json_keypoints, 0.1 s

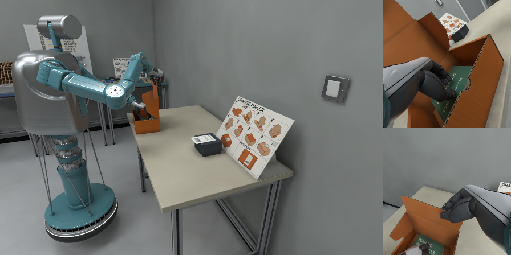R 576 -36 1090, 1 56 -83, 100 -2 0, 0, tips 15 41 124, 22 52 126, 5 53 125. L 498 20 838, 23 -16 -96, -80 53 -28, 24, tips 15 -27 124, 21 -66 125, 4 -66 126. Base. Camera 342 -1381 1366, 31 87 -40, 94 -33 1
{"right": {"points": [575.1, -103.4, 1189.3, 566.2, -36.1, 1089.9, 586.2, -36.4, 1089.9], "thumb": [15.2, 41.0, 124.4], "index": [21.5, 52.3, 126.1], "middle": [5.5, 53.2, 124.7]}, "left": {"points": [469.8, 38.6, 953.4, 480.3, 31.6, 832.1, 515.5, 8.3, 844.4], "thumb": [14.9, -27.2, 124.2], "index": [21.5, -66.2, 125.2], "middle": [4.2, -66.3, 125.5]}, "base": [0.0, 0.0, 0.000]}

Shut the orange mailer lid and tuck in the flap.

{"right": {"points": [575.9, -103.5, 1189.0, 566.7, -36.1, 1089.7, 586.7, -36.3, 1089.7], "thumb": [20.0, 76.5, 105.0], "index": [18.3, 26.5, 112.7], "middle": [5.2, 43.2, 119.3]}, "left": {"points": [469.3, 39.5, 947.9, 477.1, 34.4, 825.7, 517.2, 8.0, 839.6], "thumb": [14.8, -20.8, 125.2], "index": [21.4, -65.7, 125.9], "middle": [4.2, -66.8, 125.6]}, "base": [-0.2, -0.1, 0.000]}
